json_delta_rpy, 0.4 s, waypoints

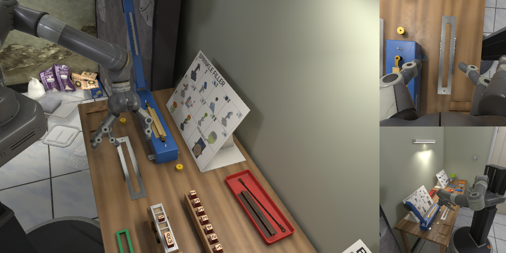R 373 -181 105, -29 -33 -90, -77 63 2, 89, tips 0 -64 176, 30 125 157, 0 49 178, -30 124 157. Base. Camera -217 -700 868, 67 32 -67, 48 -88 6

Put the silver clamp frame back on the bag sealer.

{"arm": {"position": {"x": -30.6, "y": -3.8, "z": -36.9}, "rotation": {"roll": 0.1, "pitch": 0.8, "yaw": -0.5}, "grip": 0.41, "thumb": {"thumb_x": 0.0, "thumb_y": 15.0, "thumb_z": 0.2}, "index": {"index_x": 0.0, "index_y": 0.1, "index_z": -0.1}, "middle": {"middle_x": 0.0, "middle_y": -12.0, "middle_z": 0.0}, "ring": {"ring_x": 0.0, "ring_y": 0.0, "ring_z": 0.1}}, "base": {"forward": -0.2, "left": 0.0, "turn_left": 0.0}}
